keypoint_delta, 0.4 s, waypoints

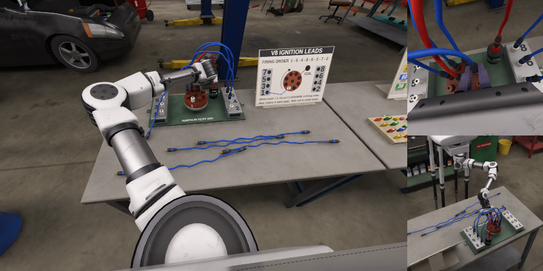R -1 451 700, -7 70 71, 99 -2 12, 15. Base. Head -6 52. Camera 613, 0 79 62, 100 0 0

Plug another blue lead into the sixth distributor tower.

R498505504515498504485499500 B500500500
